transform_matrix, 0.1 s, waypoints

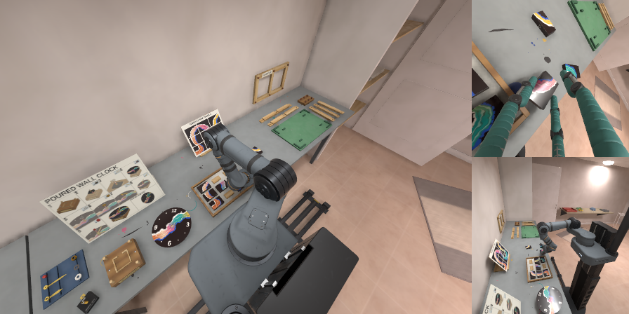R 338 -356 66, 15 -73 -67, 14 -66 74, 60. Base. Head -41 52. Camera -3 119 946, 47 -41 -78, -65 -76 0
matrix: 0.979 0.138 0.147 0.338 0.202 -0.656 -0.727 -0.356 -0.004 0.742 -0.670 0.066; gripper: 0.060
base: 0.000 0.000 0.000
head: -0.714 0.901

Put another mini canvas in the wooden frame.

matrix: 0.812 0.396 0.428 0.382 0.583 -0.543 -0.604 -0.325 -0.007 0.741 -0.672 0.084; gripper: 0.057
head: -0.711 0.901
